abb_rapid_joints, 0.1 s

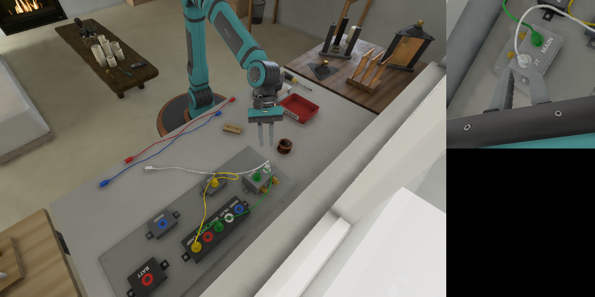R joints 19 1 105 -23 38 -130, 729 -292 954, 48 -43 -76, -79 -60 -16, 21. Camera 953 -745 1533, -43 45 -78, 74 67 -1
MoveAbsJ [19.4,0.6,105.3,-23.1,38.1,-129.6], vmax, fine, tool0;
g_MoveTo 20.8;

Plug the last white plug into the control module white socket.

MoveAbsJ [22.2,-1.5,105.4,-16.6,39.1,-109.5], vmax, fine, tool0;
